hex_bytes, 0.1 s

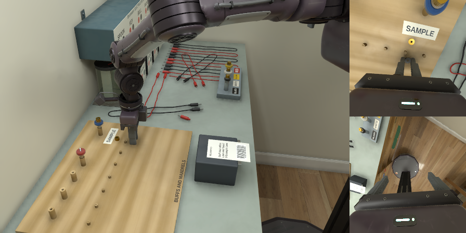R 484 313 971, 0 100 0, 93 0 36, 110. L -121 614 750, 0 100 0, 5 0 100, 16. Base. Camera 635, 1 58 82, 100 -1 0

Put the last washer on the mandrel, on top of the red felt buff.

8008008008008008000008037FD7AF8047FA7FFFFF800800800
